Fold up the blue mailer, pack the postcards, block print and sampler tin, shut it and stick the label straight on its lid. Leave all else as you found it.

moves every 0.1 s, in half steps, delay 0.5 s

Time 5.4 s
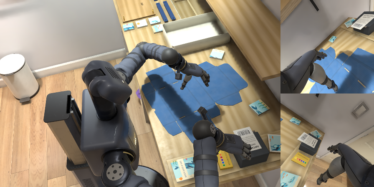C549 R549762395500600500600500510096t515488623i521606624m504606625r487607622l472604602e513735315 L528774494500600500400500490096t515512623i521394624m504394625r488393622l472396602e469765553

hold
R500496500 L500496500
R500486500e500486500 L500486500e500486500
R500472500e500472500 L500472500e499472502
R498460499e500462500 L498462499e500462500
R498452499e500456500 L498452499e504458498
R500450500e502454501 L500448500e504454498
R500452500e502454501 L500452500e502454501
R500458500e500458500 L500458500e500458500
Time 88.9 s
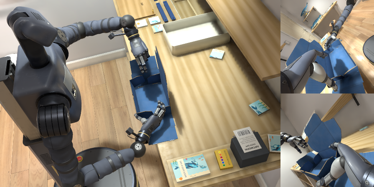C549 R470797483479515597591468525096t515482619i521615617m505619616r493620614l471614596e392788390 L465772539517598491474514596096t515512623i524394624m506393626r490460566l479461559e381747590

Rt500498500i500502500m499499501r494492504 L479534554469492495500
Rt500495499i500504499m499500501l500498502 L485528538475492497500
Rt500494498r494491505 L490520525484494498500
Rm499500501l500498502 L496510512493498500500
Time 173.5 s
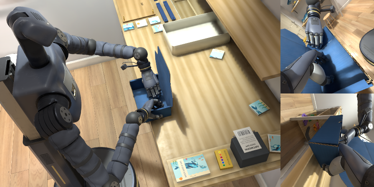C549 R484805481572567516479498598018t516531623i521565625m504563625r488560622l472562609e432775375 L473809517509600501474501597054t515487624i521417626m504418625r487418621l473416609e395766573

Rt501526489i499485494m501490496l500497500 Lt500506501i501496500
Rt500526489i499487495m501490496r501495498l501497500
Rt500527488l501497500
Rt500529486i500486494m500489495
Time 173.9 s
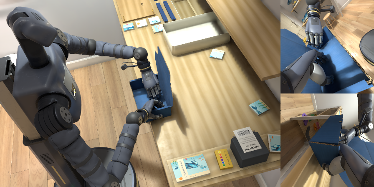C549 R485806481572567516479499598011t517533623i521559624m504559624r487557621l472559609e432775375 L473809517509600501474501597054t515487624i521418626m504418625r487418621l473416609e395766573

R502492501t501531485i500484494m500488495
R502490501t501532484i499484493l501498499 Lt500506500i501497501
hold
R502492501t501534482i500483492m502487493r500495498
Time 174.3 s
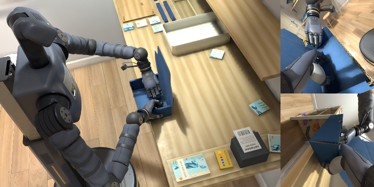C549 R485805480572567516480499598004t517536623i520554623m504555624r488556621l472556609e432775375 L474809516509600502474500597055t515488624i521417625m504418625r487418621l473416609e396766573

Rt502535482i503483492
R502494501t502536481i503482492 Lt500499500i500500501
Ri502483492l500498500 Lt500491500i500504500m500502500
Rt499529487i501487494m500489494r501496499 Lt501483499i500508500m500504500
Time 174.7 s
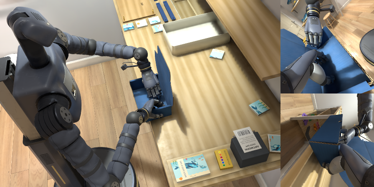C549 R485805481572567516479499598004t516535623i518554624m503555625r488556621l472556609e433775375 L474809516509600501474501597056t515489624i521417625m504418625r487418621l473416609e395766573

Rt498521491i501491496m500491495r500497499 Lt501480498i500510499m500504499
Rt497516494i501494498m501493496r500498499 Lt501483498
Rt496512496i501497499m501493497 Lt501494499i500507500m500499500
R502502501t495510497i500498499m500494497 Lt501503501i501504501
R503510502502498501500t496508497i500499499r500499500 Lt500506501i501503501m500498501
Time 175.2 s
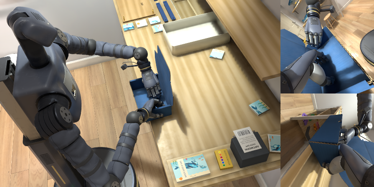C549 R485804481572567516479499598003t516535623i519553624m504554625r488556621l472556609e433775375 L474808516509600500474502597058t515491624i521418625m504419625r487418621l473416609e395766573

R503516502t496508498i500499500m500495498 Lt500508501i501502500m500498500
R502520501500498500500t497507498m501496498 Lt500509501i501501500
R502526501i500500501 Lt500509501m500499500
R503532500t500507498m501497499
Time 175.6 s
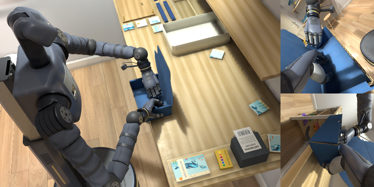C549 R485804481572567516479499598005t516534624i521554624m504555625r487556621l472556610e433775375 L474809516509600500474502597040t515476623i520419625m504422624r487418621l473416609e395766573

R503536500t502507499i500499499 Lt500509501i501500500
R501540498t504508498m500500501
R502540497 Lm500499500
hold
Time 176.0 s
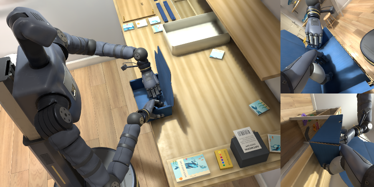C549 R486806481573566518478498597006t514533624i521554625m504554624r487555621l472555609e433774375 L474809516510600501474502597042t515477623i520420625m504420625r487418621l473416609e395766573

hold
Rm500499499
Rt504508498 Lt501506501
R504530498 Li501500501
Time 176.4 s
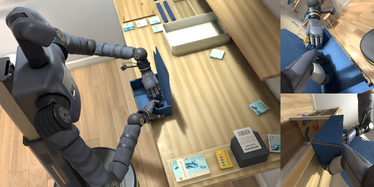C549 R486807482572567518478497597006t511532624i521553624m505553624r487555621l472554609e433775375 L474809516510600501474501596045t514479623i520419625m504419625r487418621l473416609e395766573

R504520498
R504512498
R503506500
R501504498 Li501500500
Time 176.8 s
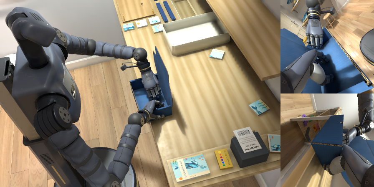C549 R485807482571568518478497597007t511532624i521553624m504554625r488555621l472554609e434774375 L473809516510600502474501596049t514482623i520418625m504418625r487418621l473416609e395766573

Rt502507499
Rt501505499i500501500m500499500
Lt500505501
Rt500507498i500499500m500497499
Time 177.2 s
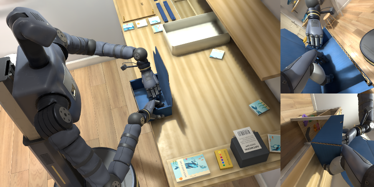C549 R486807481571568518478498597007t513532624i521554624m504554625r487555621l472554609e434774375 L473809516509600501474501597049t515483624i520419625m504418625r487418621l473416609e395766573

R502506501t500508498e479512505
Re456528517
Re440538526
Re435540532
Re432538540
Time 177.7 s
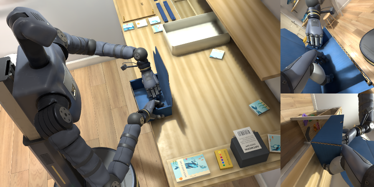C549 R486807481572567517478498598007t513532624i521555624m504554625r487555621l472555609e433774375 L473809516509600501474501597049t515482624i520418625m504418625r487418621l473416609e395766573

Re430534546
Rt500508498e430530553
Re431526559
Re441520554
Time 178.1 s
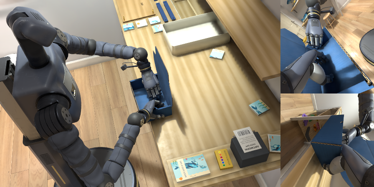C549 R486807481572567517478498598006t513533624i521554624m504554625r487555621l472555609e426779378 L473809516509600502474501597049t515482624i520418625m504418625r487418621l473416609e395766573

hold
hold
Rl501499500
hold
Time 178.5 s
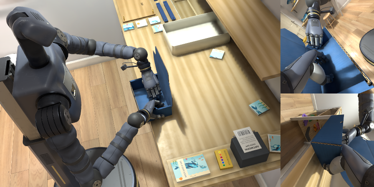C549 R486807481572567517478498598006t513533624i521554624m504554625r487555621l472555609e412787389 L473809516509600502474501597049t515482624i520418625m504418625r487418621l473416609e395766573

Rt500507498
R502504501 L499508504502498501500t500506500i501499500m500499500r500499500l500499500
L504490505502496501500t500509501i501496501m500496501r500496500l500498500
R503502500e509496484 L508460503500496500500t500510500i501494500m500493500r500494500l500493499
R501500498e515494479 L507428500500496500500t500508500i500494500m500494500r500494500l500496500
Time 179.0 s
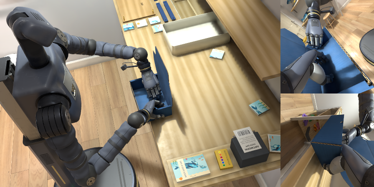C549 R486807481572567517478498598006t512533624i521554624m504554625r487555621l473555610e404789396 L473809516509600502474501597049t515482624i520418625m504418625r487418621l473416609e395766573

R500502497e511494481 L503412500499496502500
R498506496501498498500l499499499e503496485 L499402502497496500500l500499500e516478512
R511508495t500506499e511496491 L487410508489490502500
R531508498500498500500t500506498l500499500e528496495 L473430513480482503500
R554508497t500507498e546492498 L467452518477476505500
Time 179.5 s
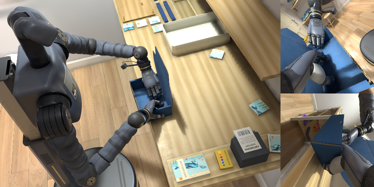C549 R486807481572568517478498598006t512533624i521554624m504554625r487555621l473554610e405789395 L474805517509600502472500596061t515491624i521414626m504414626r487414622l473413609e396765574

R570508499501496498500t500508498e558488502 L467472518474474506500
R578508497 L466486520471474506500
R581508497m500497499l500498499 L465492522471474506500
R580508498501498498500t500507498 L464496523474474506500
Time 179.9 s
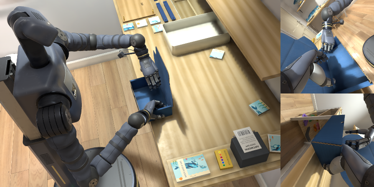C549 R487807481572567518477498597006t512533624i521554624m504554625r487555621l472554609e408788392 L473785517508600499467504594070t515496624i521411625m504411625r487410622l473409609e398760577

R578508497501496498500 L462498522474474506500
R580508496 L462500522474474506500
R581508497501498498500e555476520 L462504522474474506500
R580506498501496498500e552474523 L460506521474474506500
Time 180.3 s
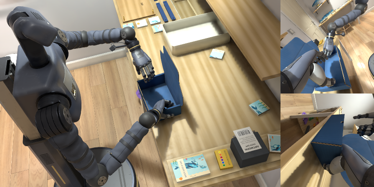C549 R499807481571567519475498597006t512533624i521554624m504554625r487555621l472554610e419786393 L465777521507598481450520584070t515496624i521411625m504411625r487410622l473409609e384758583

R578506497 L460506521474476506500
R578508497500498497500 L467506518478480506500
R577508499500498497500 L476504512484484506500
R580508498501496498500 L485504507490490503500
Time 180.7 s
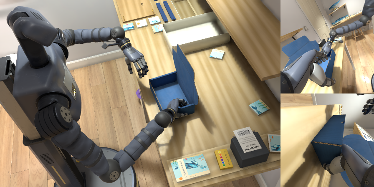C549 R516807481571567521474498596006t512533624i521554625m504554625r487555621l472553609e433781395 L457776525509592463433533567070t515496624i521411625m504411625r487410622l473409609e365755585

R580508498
R571508497501498498500
R556508498
R534508500i500498500m500496498l501500500
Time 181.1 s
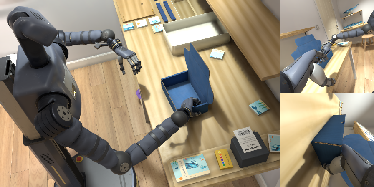C549 R532807481571567522472498596006t512533624i521554625m504554625r487555621l472553609e445775401 L449776529514584448422541546070t515496624i521411625m504411625r487410622l473409609e348754581

hold
hold
R503502500500500500500 L503500500
hold
